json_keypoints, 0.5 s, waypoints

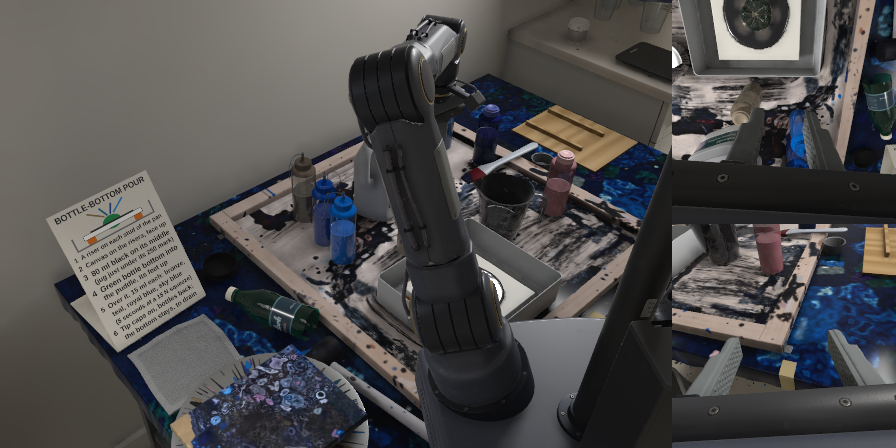R 501 -541 910, 52 75 -41, 82 -57 0, 78. L 437 166 1153, 0 0 -100, -51 86 0, 35. Base. Camera -581 438 1854, 76 -7 -64, -10 -100 0
{"right": {"points": [438.6, -630.8, 958.9, 461.1, -512.8, 910.1, 541.4, -568.9, 910.0]}, "left": {"points": [436.4, 166.1, 1272.7, 422.6, 190.0, 1152.7, 450.6, 142.8, 1152.6]}, "base": [0.0, 0.0, 0.000]}

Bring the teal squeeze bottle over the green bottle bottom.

{"right": {"points": [438.9, -631.2, 958.4, 461.3, -513.2, 909.8, 541.7, -569.2, 909.5]}, "left": {"points": [436.7, 165.3, 1272.6, 422.8, 189.4, 1152.7, 450.8, 142.2, 1152.5]}, "base": [26.8, -95.5, 0.227]}
